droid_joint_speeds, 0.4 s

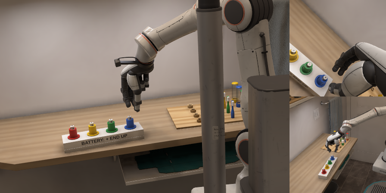R joints -36 2 110 -27 36 19, 545 339 131, 3 2 -100, 93 36 3, 34, tips 21 39 177, 33 94 178, 9 94 178, -14 59 88, -31 57 80. Torso joints 407. Camera -914 320 639, 95 -2 -31, -4 -100 -8

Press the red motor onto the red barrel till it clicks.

[0.23, -0.09, -0.04, -0.35, 0.30, 0.43, 0.74, 0.000, 0.000, 0.000, 0.000, 0.000, 0.000, 0.000, 0.003, 0.000, 0.000, -0.004, 0.004, 0.003, -0.003, 0.006, 0.000]
